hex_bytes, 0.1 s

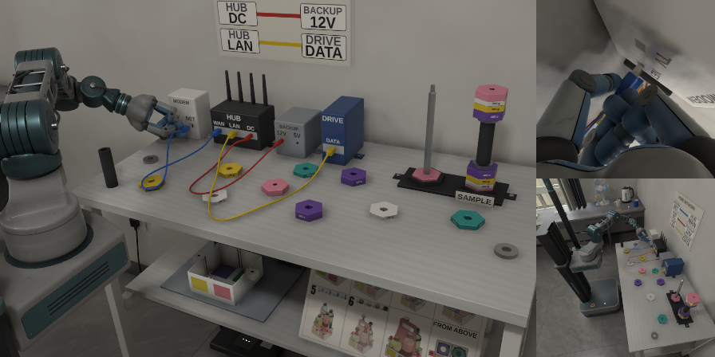R -285 587 1449, 89 46 -2, 44 -85 -29, 0, tips 0 -20 160, -23 0 91, 0 -17 118, 9 0 141. Base. Camera 1442, -3 47 88, 100 7 0

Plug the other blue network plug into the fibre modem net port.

8107FD80980E7EC7E1FFF800800800800800800800800800800800800800800800
